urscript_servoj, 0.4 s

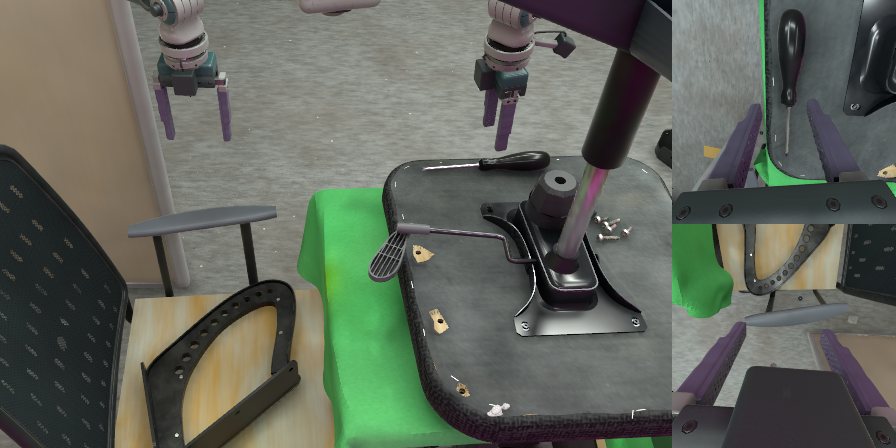R joints 70 49 -73 103 78 -94 51, 345 -206 933, 0 0 -100, 0 -100 0, 80. L joints 83 55 -86 97 85 -94 -37, 346 268 952, -6 7 -100, 98 20 -5, 48. Torso joints 585. Camera 1210 28 1623, -70 -1 -72, -3 100 2
servoj([1.2185, 0.8572, -1.2824, 1.7938, 1.3527, -1.6369, 0.8957]) # right
rq_move(0) # right
servoj([1.4473, 0.9544, -1.5062, 1.6852, 1.4859, -1.6383, -0.6405]) # left
rq_move(102) # left
set_torso([0.585])

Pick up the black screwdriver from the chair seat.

servoj([1.2183, 0.8563, -1.2831, 1.7944, 1.3513, -1.6371, 0.8973]) # right
servoj([1.4266, 1.0483, -1.5038, 1.7494, 1.4400, -1.5776, -0.7889]) # left
